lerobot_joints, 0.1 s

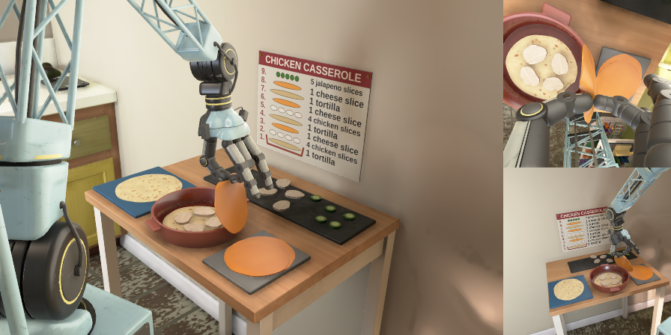R joints -26 17 -25 117 -1 49 99, 599 6 1014, -2 -13 -99, -11 -98 14, 0, tips 0 -4 157, 30 94 176, 0 19 159, -30 99 175. Torso joints 458. Base. Camera -273 -534 1496, 80 44 -40, 49 -87 2
{"j1.pos": -26.2, "j2.pos": 17.1, "j3.pos": -25.2, "j4.pos": 116.7, "j5.pos": -0.6, "j6.pos": 49.2, "j7.pos": 98.7, "grip.pos": 0, "thumb_x.pos": 0.0, "thumb_y.pos": -4.1, "thumb_z.pos": 156.8, "index_x.pos": 30.3, "index_y.pos": 94.2, "index_z.pos": 176.4, "middle_x.pos": 0.0, "middle_y.pos": 18.8, "middle_z.pos": 159.5, "ring_x.pos": -30.3, "ring_y.pos": 98.9, "ring_z.pos": 175.1, "t1.pos": 458.0, "forward.pos": 0.0, "left.pos": 0.0, "turn_left.pos": 0.0}

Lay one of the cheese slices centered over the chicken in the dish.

{"j1.pos": -27.8, "j2.pos": 18.9, "j3.pos": -23.8, "j4.pos": 116.8, "j5.pos": 0.8, "j6.pos": 47.4, "j7.pos": 100.8, "grip.pos": 0, "thumb_x.pos": 0.0, "thumb_y.pos": -1.1, "thumb_z.pos": 155.1, "index_x.pos": 30.3, "index_y.pos": 94.3, "index_z.pos": 176.3, "middle_x.pos": 0.0, "middle_y.pos": 12.8, "middle_z.pos": 156.9, "ring_x.pos": -30.3, "ring_y.pos": 99.5, "ring_z.pos": 174.9, "t1.pos": 458.0, "forward.pos": 0.1, "left.pos": 0.0, "turn_left.pos": 0.0}
